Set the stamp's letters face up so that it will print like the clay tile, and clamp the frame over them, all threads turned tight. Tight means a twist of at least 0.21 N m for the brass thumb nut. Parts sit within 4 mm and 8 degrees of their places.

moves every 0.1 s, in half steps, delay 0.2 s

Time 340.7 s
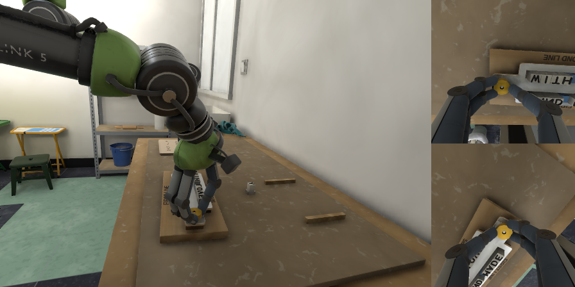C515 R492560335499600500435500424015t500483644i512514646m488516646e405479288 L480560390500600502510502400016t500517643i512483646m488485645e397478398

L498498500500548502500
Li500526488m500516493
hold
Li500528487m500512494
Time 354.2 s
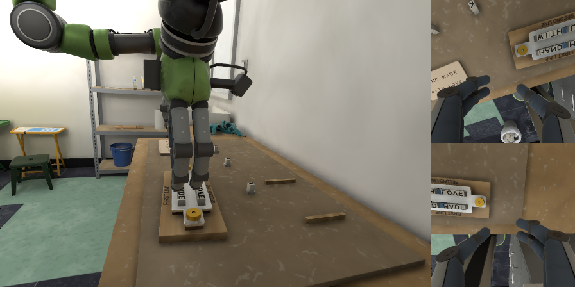C515 R488532315500600499535499406043t500469645i512530646m488530646e408479289 L468533405500600502482502402044t500531646i512470646m488470647e388479398

hold
hold
hold
hold
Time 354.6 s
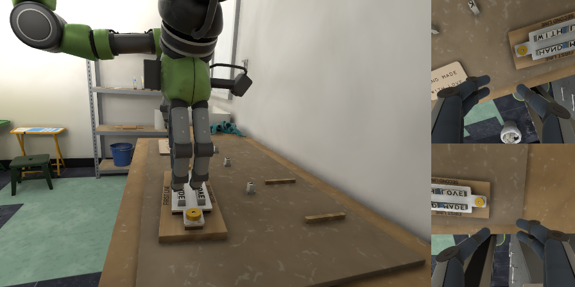C515 R488532315500600499535499406043t500469645i512530646m488530646e408479289 L468533405500600502482502402044t500531646i512470646m488470647e388479398

done
